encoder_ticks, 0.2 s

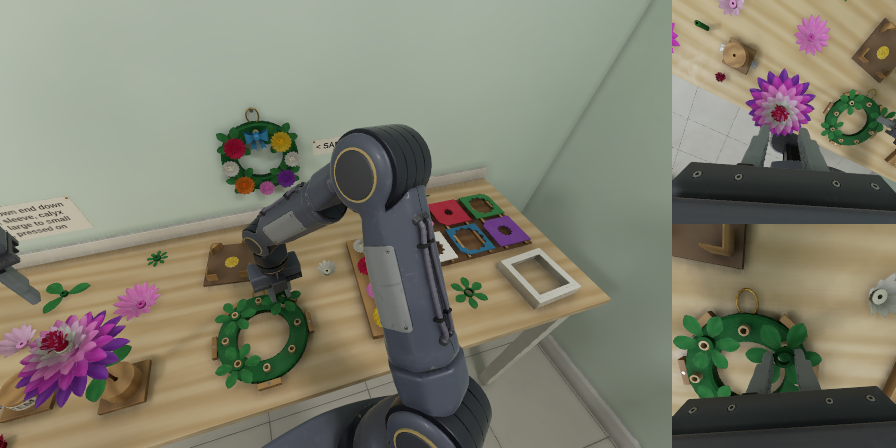R joints -19 42 -6 102 -23 44 37, 457 -100 71, 0 0 -100, -8 -100 0, 26. L joints -20 14 -17 80 -16 88 15, 447 268 343, 0 0 -100, 20 -98 0, 36. Torso joints 507. Base. Camera 45 -37 723, 62 -33 -72, -47 -88 0
1827,2524,1984,3212,1787,2544,2471,26,1819,2202,1851,2958,1867,3054,2222,36,507,0,0,2048

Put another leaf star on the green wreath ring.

1829,2523,1985,3211,1788,2544,2469,23,1819,2202,1851,2958,1867,3054,2222,36,507,0,0,2048
